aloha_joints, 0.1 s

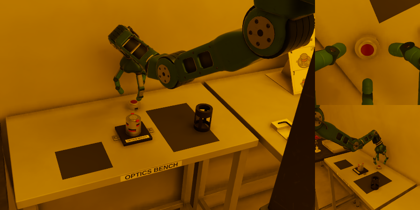R joints -8 47 51 -38 -85 -108, 642 8 919, 0 0 -100, -42 91 0, 72, tips 0 -44 153, 38 22 153, -38 22 153. Torso joints 721. Camera -366 560 1601, 70 -46 -54, -53 -85 4
[-0.135, 0.818, 0.896, -0.665, -1.492, -1.884, 0.48, 0.000, -0.044, 0.153, 0.038, 0.022, 0.153, -0.038, 0.022, 0.153, 0.721]

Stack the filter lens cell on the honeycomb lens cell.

[-0.134, 0.817, 0.823, -0.669, -1.433, -1.842, 0.41, 0.000, -0.038, 0.153, 0.033, 0.019, 0.153, -0.033, 0.019, 0.153, 0.721]
